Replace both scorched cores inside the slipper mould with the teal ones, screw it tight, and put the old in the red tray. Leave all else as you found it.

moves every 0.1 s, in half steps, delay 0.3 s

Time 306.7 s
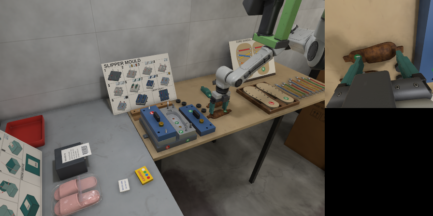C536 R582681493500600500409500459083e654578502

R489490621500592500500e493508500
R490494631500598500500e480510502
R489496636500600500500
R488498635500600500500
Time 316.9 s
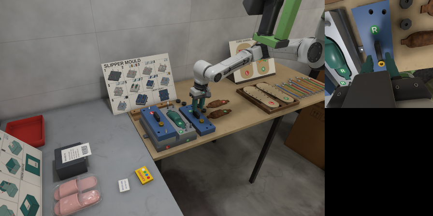C536 R549669477500600500591500542032e630591500

R500530500
R500518500
Re495496501
hold
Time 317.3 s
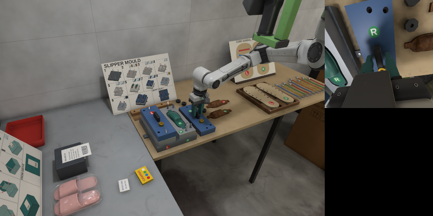C536 R549677477500600500590500543032e629596498

R500498500500500500476
hold
hold
hold
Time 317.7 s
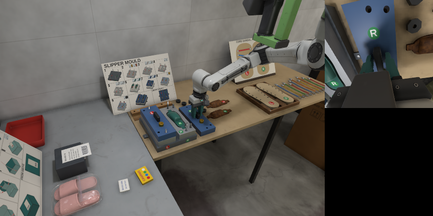C536 R549680477500600500590500543032e628597498

hold
hold
hold
hold
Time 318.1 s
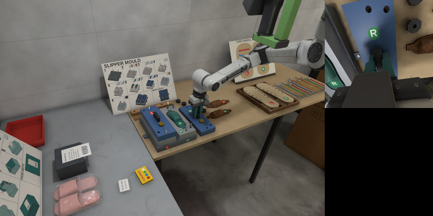C536 R548680477500600500591500543016e628597498

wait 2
R500472500
R498442499
R492406498
R487380495e492436518
R473376491e475432515
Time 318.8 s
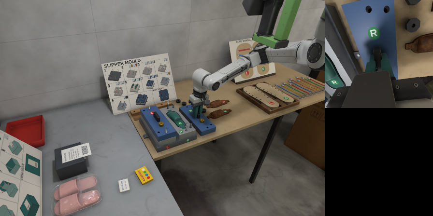C536 R549677477500600500590500543016e629596498

R459388483502500501500e458444508
R438416470e437462497
R419440464e417472488
R407468457e407488477
